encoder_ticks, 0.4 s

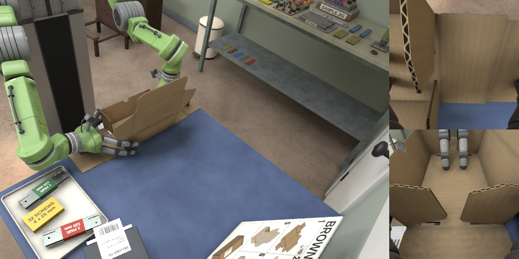R joints 17 0 62 6 110 -122 16, 501 -84 29, 1 96 -29, 100 -1 0, 126, tips 18 -90 135, 18 90 136, -18 86 138, -18 -88 137. L joints -11 -12 66 48 45 -127 -35, 504 116 5, 2 0 -100, 1 100 0, 126, tips 18 89 137, 18 -88 138, -18 -87 138, -18 88 138. Torso joints 724. Base. Camera 1033 -434 700, -41 58 -71, 71 69 16
2239,2046,2758,2121,3302,665,2235,126,18,-90,135,18,90,136,-18,86,138,-18,-88,137,1925,1911,2799,2600,2561,605,1654,126,18,89,137,18,-88,138,-18,-87,138,-18,88,138,724,0,0,2048

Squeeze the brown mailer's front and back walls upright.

2245,2057,2752,2116,3304,657,2239,126,18,-85,139,18,84,139,-18,81,141,-18,-82,140,1924,1914,2786,2596,2552,615,1652,126,18,86,138,18,-83,141,-18,-82,141,-18,83,141,724,0,0,2048
